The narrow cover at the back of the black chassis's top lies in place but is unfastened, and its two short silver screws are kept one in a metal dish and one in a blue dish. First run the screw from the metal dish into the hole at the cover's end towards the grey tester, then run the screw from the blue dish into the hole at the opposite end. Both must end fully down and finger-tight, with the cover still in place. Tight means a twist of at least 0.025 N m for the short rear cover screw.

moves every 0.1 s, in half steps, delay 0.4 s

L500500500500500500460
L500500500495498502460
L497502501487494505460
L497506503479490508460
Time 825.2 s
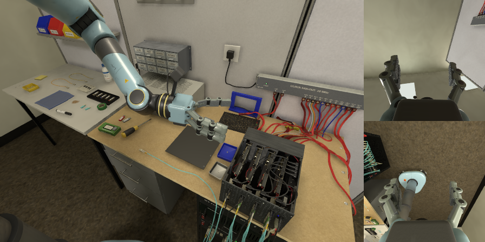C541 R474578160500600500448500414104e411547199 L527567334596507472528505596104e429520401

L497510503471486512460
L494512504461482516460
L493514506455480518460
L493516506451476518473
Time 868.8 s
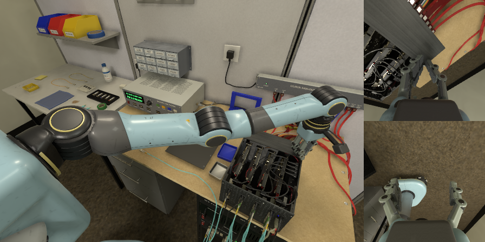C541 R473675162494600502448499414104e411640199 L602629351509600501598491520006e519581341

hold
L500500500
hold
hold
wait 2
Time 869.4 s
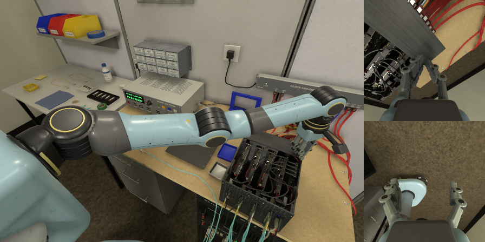C541 R473675162494600502448499414104e411640199 L602629352509600501598491520006e518582341

L500498500
hold
L500498500500500500504
hold
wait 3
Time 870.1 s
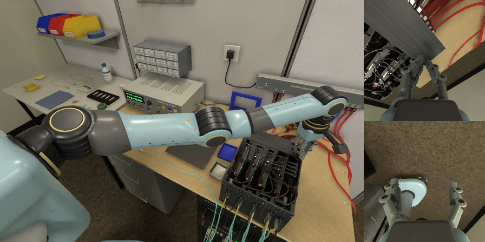C541 R473675162494600502448499414104e411640199 L602629352509600501598491520006e519581341

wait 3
L498496499
L498490499
L497484501
L493480501500500500540
L481482505
L469486511
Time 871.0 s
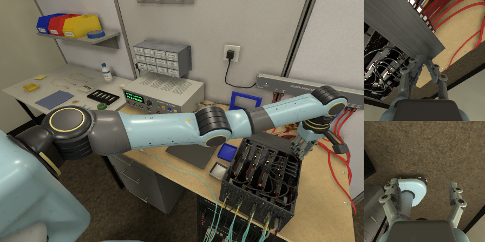C541 R473675162494600502448499414104e411640199 L602629351508600501598491520010e519581341

L454494515
L449498513
L465500507
hold
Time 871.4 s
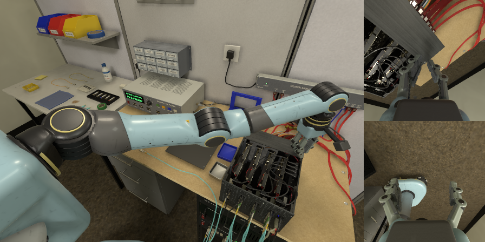C541 R473675162494600502448499414104e411640199 L600625352509600502598491520021e518584343

hold
hold
hold
R500492500 L497494501
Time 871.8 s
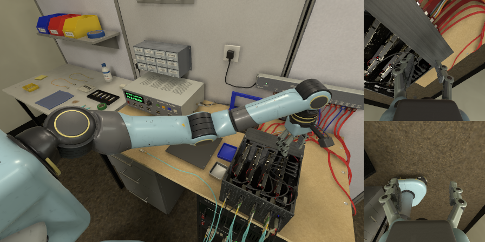C541 R473675162494600502448499414104e411640199 L592624354509600502598491520050e512594353

R500484500e498484499 L498484499e497484501
R500472500e498470499 L500472500e498470499
R498462499e497460501 L499462502e498460499
R498456499e498458499 L497456501e498456499
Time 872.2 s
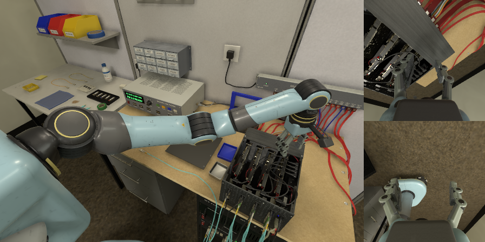C541 R473675162494600502448499414104e411640199 L592624354509600502598491520050e512594353

R500448500e498454499 L500448500e499450497
R500448500501500498500e500454500 L498448499e500450496
R500454500e498454499 L498452499e499454497
R498458499e497456501 L500458500e499456497
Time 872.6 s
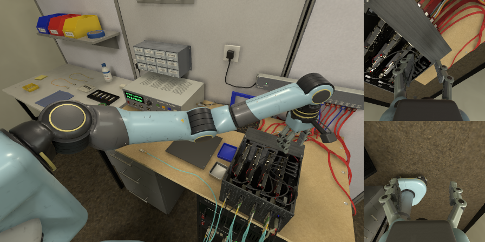C541 R473669161495600502448499414104e411634199 L591619354509600501598491520050e511588353

R499458502e499456502 L500458500e499456497
R499460502e499456502 L500460500e498456499
R500460500e499456502 L500458500e498456499
R498460499e500456500 L500458500e498458499
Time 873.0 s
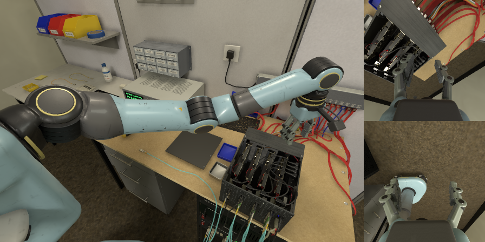C541 R473659161495600503448500414104e411624199 L591608354508600502598491520050e511578352

R498458499e500456500 L500458500e498456499
R497460501e499456502 L498460499e498456499
R499458502e499454502 L498458499e498456499
R499458502e502454501 L500456500e498456499
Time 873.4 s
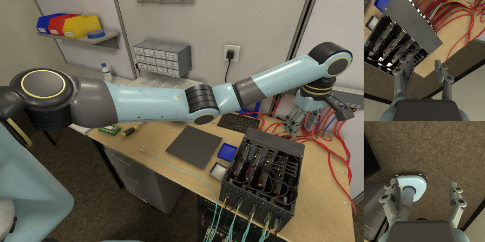C541 R473650162495600503448500414104e410615199 L591600354509600501598491520050e511568351

R500456500e502456501 L500456500e498454499
R498458499e500456500 L500458500e498456499
R498458499e500456500 L500458500e498458499
R498458499e500456500 L498458499e498458499
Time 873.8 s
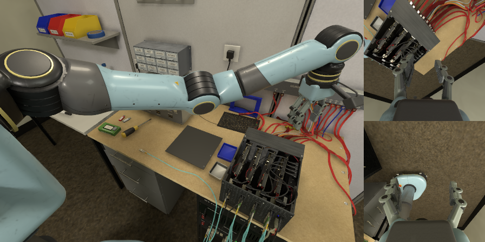C541 R473641162495600503448500414104e410605199 L591591354508600502598491520050e511558351

R500458500e502456501 L498458499e498458499
R499458502e502456501 L499458502e500456500
R499458502e502456501 L499458502e500456500
R498460499e500456500 L500458500e498458499
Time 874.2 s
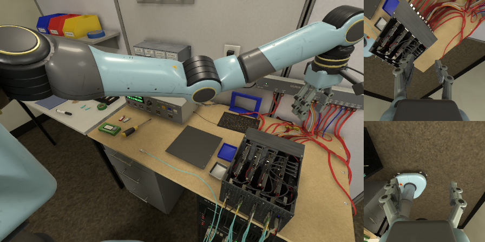C541 R473632161495600503448500414104e410596199 L592582354509600501598491520050e511548350

R498466499e499458502 L498464499e497460501
R498476499e499464502 L498474499e497468501
R499486502e501478503 L500486500e497482501
R499494502
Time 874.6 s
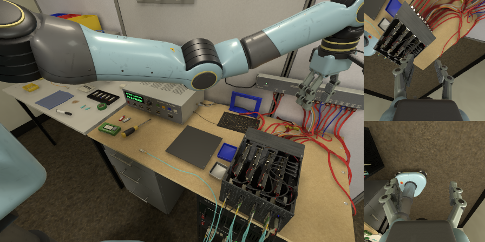C541 R473623162495600503448500414104e410587199 L591573354508600502598491520050e511539350

hold
hold
hold
hold
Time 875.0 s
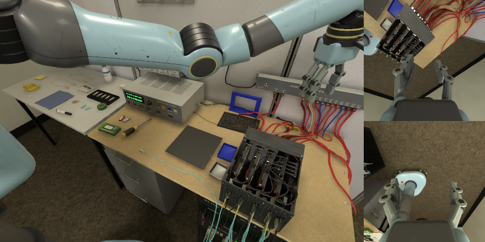C541 R472618162495600503448500414104e409579199 L591567354508600502598491520050e510532350

L491516522514506502500
L482536542529514504500
L471552557541520506500
L462560564548524510500
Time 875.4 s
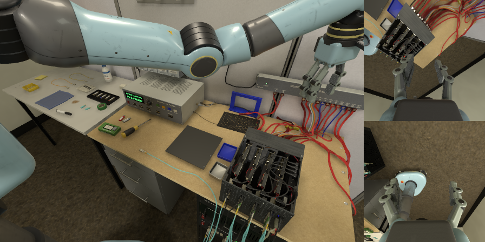C541 R473618162495600503448500414104e409579199 L592567354508600502598491520050e510532350

L456560562550526515500
L452556558549528519500
L447554553545528521500
L441554551545526526500
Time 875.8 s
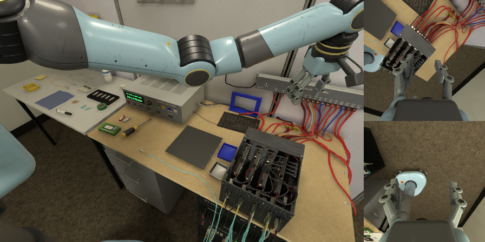C541 R473618162495600503448500414104e409579199 L587576363506597523599492507050e507539352

R500498500499500502500 L436554549545526528500
L431554545543526531500
R500498500500500500500 L426552540542524533500
L423548537542524535500
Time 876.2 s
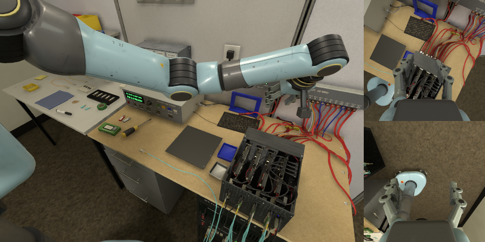C541 R473618162495600503448500414104e409579199 L578587374502586551599505487050e499552356

L420546535539522536500
L414546533538520538500
L408544533537520542500
L403542533536518544500
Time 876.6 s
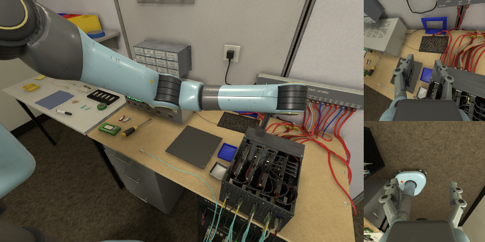C541 R473618162495600503448499414104e410579199 L561600385498562578589537474050e488563360

L402540532536516544500
L401536529536516544500
L396534530533516545500
L392530530532514546500
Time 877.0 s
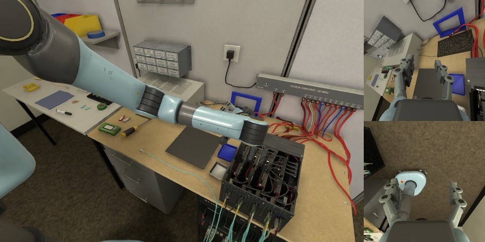C541 R473618161495600503448499414104e410579199 L543609392497537593569568475050e472573364

L390528529534512547500
L392524528532512546500
L392522528530512547500
L391520527530512547500
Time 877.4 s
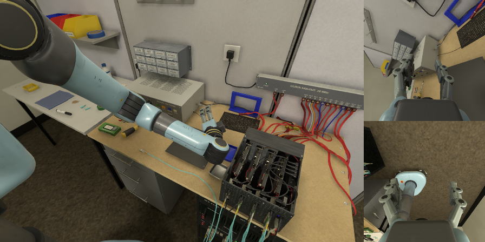C541 R473618161495600503448499414104e410579199 L521617399502512599540591488050e454579368

L391518525532512548500
L394516524529512549500
L397516523526512550500
L399516522526512550500
